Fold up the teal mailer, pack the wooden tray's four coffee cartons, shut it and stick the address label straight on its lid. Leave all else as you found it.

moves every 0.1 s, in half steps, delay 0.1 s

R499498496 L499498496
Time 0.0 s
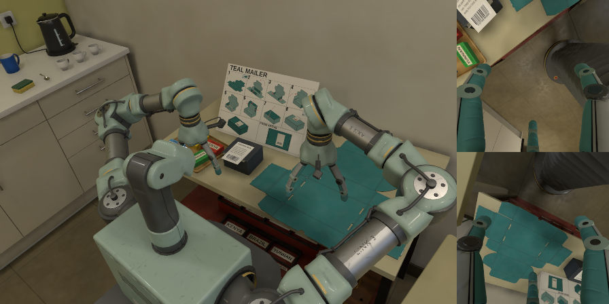C538 R540668427500600500424500565142t500418647i571541647m429541647e578623369 L457675467500600500576500435142t500582647i571459647m429459647e394640484

R499494496 L499492496
R499482496e498486502 L499482496e502484502
R500464498e498468502 L502464498e504468501
R500446498e498450502 L502446498e504450501
R501432496e498440500 L502432498e506440501
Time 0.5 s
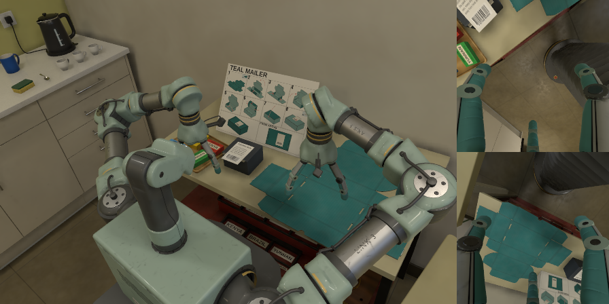C538 R540666427500600500424500565142t500418647i571541647m429541647e577621369 L457673467500600500576500435142t500582647i571459647m429459647e394638484

R501434496e498442500 L499434496e504440501
R501440496e498446500 L499440496e504444501
R500448498e500452502 L499448496e502450502
R500446498e500448502 L502446498e504448501
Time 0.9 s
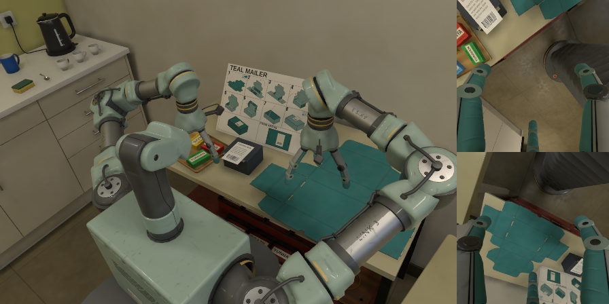C538 R541656427500600500424500565142t500418647i571541647m429541647e577611369 L457663467500600500576500435142t500582647i571459647m429459647e394629484

R500444498e500446502 L502444498e504446501
R499444496e500446502 L501442496e502446502
R499452496e502454502 L499450496e502450502
R499466496e503466504 L499464496e500464502
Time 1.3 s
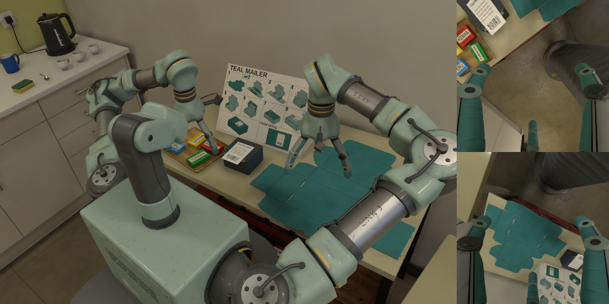C538 R540647427500600500424500565142t500418647i571541647m429541647e577602369 L457654468500600500576500435142t500582647i571459647m429459647e394620484

hold
hold
hold
hold
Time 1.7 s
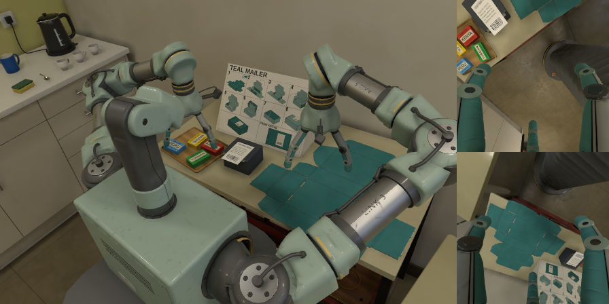C538 R540643427500600500424500565142t500418647i571541647m429541647e578598369 L457650468500600500576500435142t500582647i571459647m429459647e394615484

R501496496
hold
R505498493500500502500t500504500i497498500m503498500 L499496496498498498500t500496500i496502500m504502500
R529502480497504517500t500512500i490494500m510494500 L491498508484482491500t500488500i489506500m511506500
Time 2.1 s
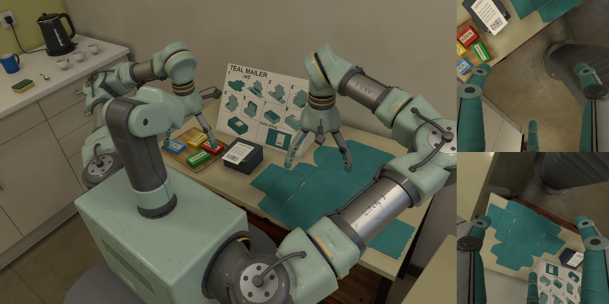C538 R541643427500600500424500565142t500418647i571541647m429541647e578598369 L457650468500600500576500435142t500582647i571459647m429459647e394615484

R558508466495506536500i490494500m510494500 L481502518468464482500t500488500i490506500m510506500
R586512452496508550500t500509499i491495499m509495499 L474504530456448474500t500490500i491506500m509506500
R600516443500508557500t500506500i491495500m509495500 L468504533451442469500t500494500i491506500m509506500
R611518434507510562500t500505500i490495500m510495500 L465506538446436464500t500495500i490505500m510505500
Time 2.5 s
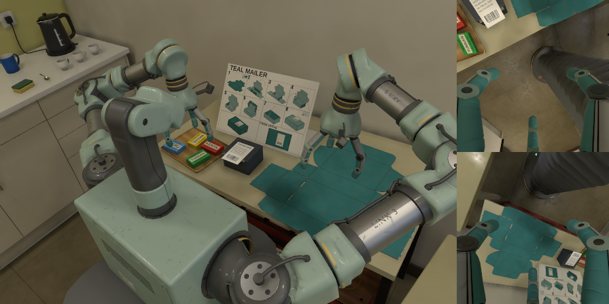C538 R549645422481598498428487568120t500432647i558534647m442534647e583603361 L455651471511598483586482452119t500568647i559467647m441467647e386620482

R620524428514512567500t500506500i490494500m510494500 L462508543443432461500t500495500i490505500m510505500
R629530424525518570500t500507500i490494500m510494500 L461510549436422456500t500494500i490505500m510505500
R635536421535522570500t500508500i491495500m509494500 L464512552431416455500t500492500i491505500m509505500
R639546420546532566500t500508500i496498500m504498500 L471516557427408454500t500492500i496502500m504502500
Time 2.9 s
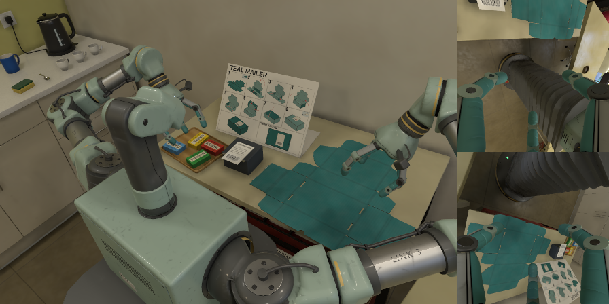C538 R568648411446584509444456570096t500440647i546527647m454527647e592617341 L450652477543582462589454499096t500561647i546473647m454473647e367627472

R636554425555540558500t500508500i497498500m503498500 L482520563423404455500t500491500i497502500m503502500
R622568436562552544500t500508500i498499500m502499500 L500524571422400457500t500492500
R601578453567560527500t500504500i489494499m511494499 L522528575422402461500t500496500i489507499m511507499
R569582478563564509500t500500499i499499500m501499500 L544532573432412467500t500501500i499501500m501501500
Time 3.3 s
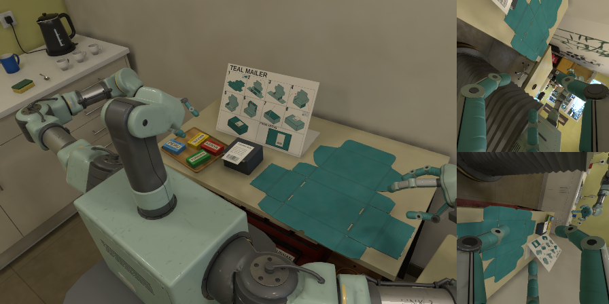C538 R589657401429554546479422559083t500450647i542524647m458524647e593633318 L448655488580550467558449564082t500550647i542475647m458475647e352622459

R541580500558566494500t500507499i494496499m506496499 L560534565440426476500t500493499i493504499m507504499
R516576519550564486500t500502500i504502500m496502500 L573534556449438482500t500498500i504498500m496498500
R495576536543562479500 L588534549454448485500
R481574547538560476500 L595534546461454488500
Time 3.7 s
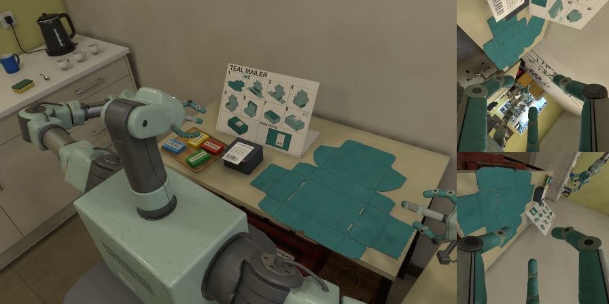C538 R597672403458532585493406532077t500453646i540523646m460523646e584647293 L460661501595529493515475596076t500547647i539477647m461478647e353625460

R471576555533558473500 L603534542463458489500
R464576565529558474500m499501500 L609536541462460492500i501499500m499499500
R458578572525560472500 L616538537460462492500
R455574579521562475500 L624542536458460492500
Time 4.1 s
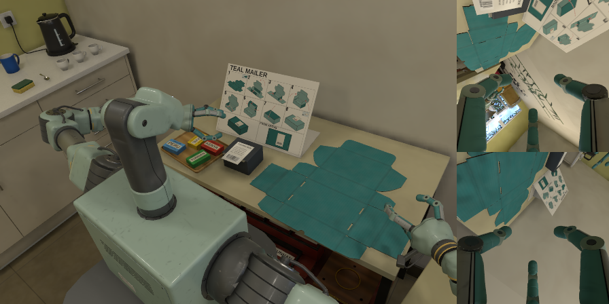C538 R594683412488521597488403520080t500452646i541524646m459524646e580654288 L476667508597525507494495600079t500548647i541476647m459476647e360632466

R458570584516564480500e472614571 L629548533453458491500
R466566591510566488500e461630598 L635550531447452489500
R480562590500566498500e455626618 L634556527436446487500e626558556
R499556586488566513500 L631560520427438484500
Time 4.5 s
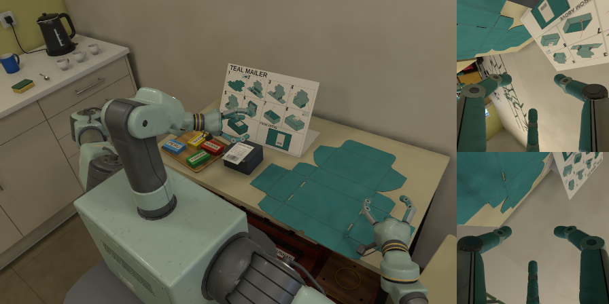C538 R589694426526512596484403516080t500452647i541524646m459524646e575673298 L497675514594524524471523593080t500548647i541476647m459476647e375641476

R524544575477560529500 L617562513419432484500
R545528562470554545500 L599562506415428483500
R563516546465544556500 L580556502415428485500
R574506532462534563500 L565552497420430486500
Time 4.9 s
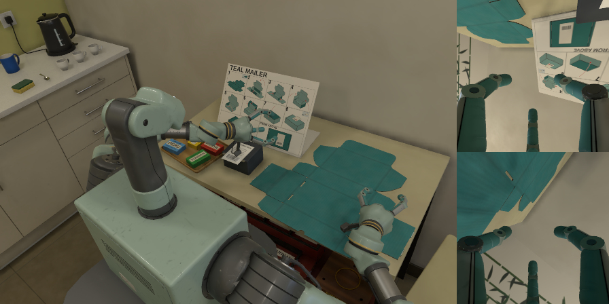C538 R595703438552529580508405529080t500452647i541524646m459524646e570686318 L517686517583532545446562556080t500548647i541476647m459476647e396653482

R580500520462524565500 L550544496424434489500
R580494514462518565500e557410576 L540538494431438490500
R575492509466512564500 L530532496437444493500e589520498
R571488506470508561500 L524528495444448495500
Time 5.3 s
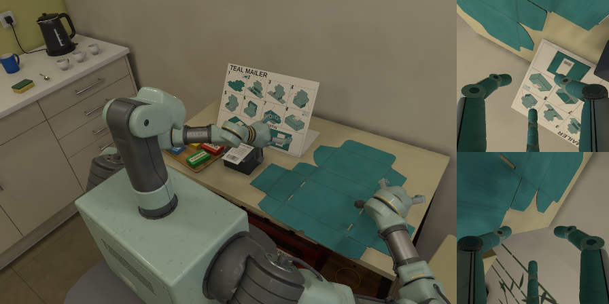C538 R608704442546562563545422544080t500452647i541524646m459524646e578677333 L525694517567550555439579503080t500548647i541476647m459476647e413662481

R564490503471506559500 L520524498449454498500
R560488504474504554500 L518520496453458501500
R546490503480504543500 L514516497464466501500
R525490503489502527500 L505508497478480501500
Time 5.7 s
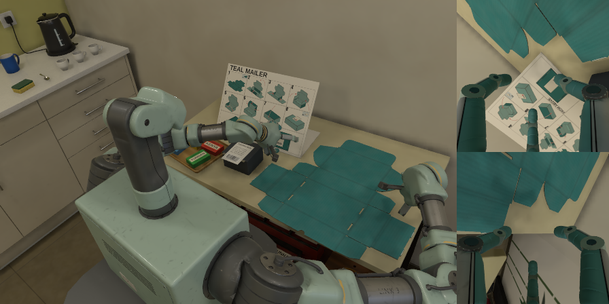C538 R619704442524583550568449552080t500452647i541524646m459524646e584663344 L528699517553566554444575464080t500548647i541476647m459476647e425663481

L500502498490490500500
hold
hold
R497498496500500500500
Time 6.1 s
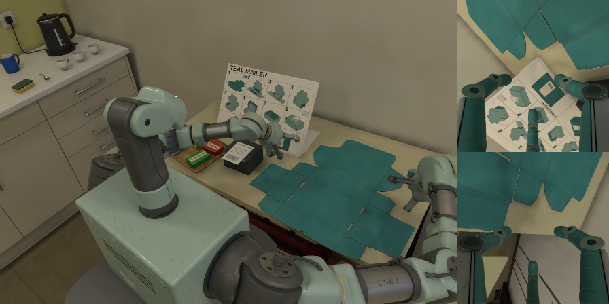C538 R621703443517586547573456553080t500452647i541524646m459524646e584659349 L529700516549570553447572455080t500548647i541476647m459476647e429663481

hold
hold
L500496498
R495496497
R495494497
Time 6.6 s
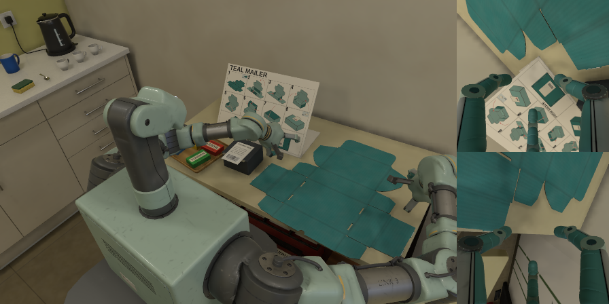C538 R621704442517587547573457553080t500452647i541524646m459524646e584659349 L529700516549570553447572455080t500548647i541476647m459476647e429663481

R495494497
hold
hold
hold
R510526510 L509528512
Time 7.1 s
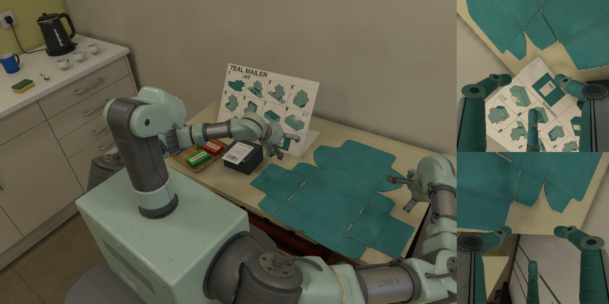C538 R620703442517587547573457553080t500452647i541524646m459524646e584659349 L529700516549569553447572455080t500548647i541476647m459476647e429663481

R521556524 L522558526
R530582535 L532582536
R530584537 L532582536
R519574523 L519572523
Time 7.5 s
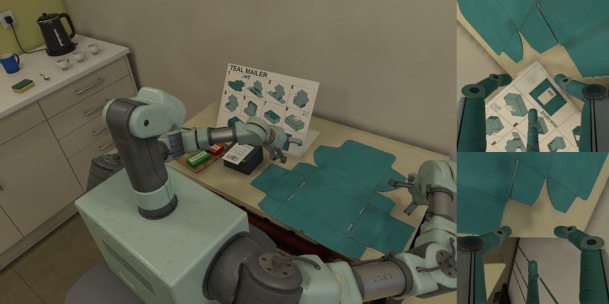C538 R624712446517587547573457553080t500452647i541524646m459524646e582661354 L533709521549570552447572455080t500548647i541476647m459476647e433666479

R505558505 L505560505
R492538489 L492540489
R486520482 L484524483
R481508479 L478508474e484508499
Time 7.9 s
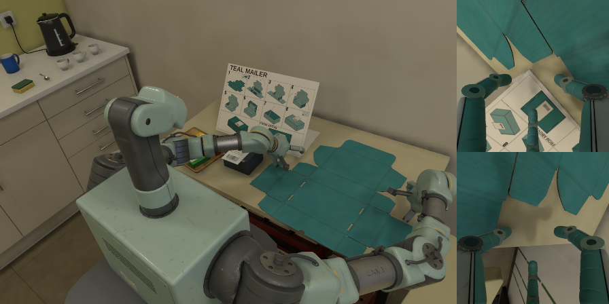C538 R626723448517587547573457554080t500452647i541524646m459524646e578664360 L534720522549570552447572455080t500548647i541476647m459476647e436671476

R477502476500496500500 L470500465500498500500e476508501
R472502475500494500500 L461500457500494500500e467512499
R472500473500492500500 L455498452500492500500
R475500477500492500500t500496501 L459498457500492500500
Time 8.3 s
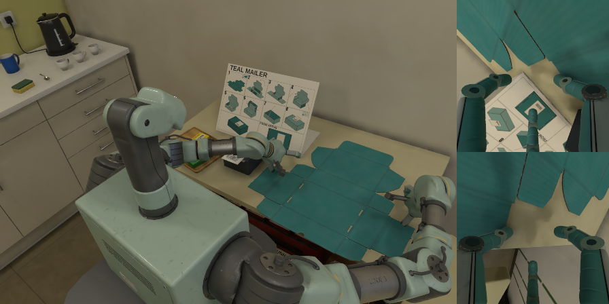C538 R623723445516586548571456555078t500455646i541524646m459524646e579667355 L529720517548569553447572454079t500547647i541476647m459476647e432672476

R479498480t500495501 L468496464500494500500
R485484489t500494501 L481482479t500502499
R488472492 L494468489
R461468481504508501500t500495500 L509462486494496501500
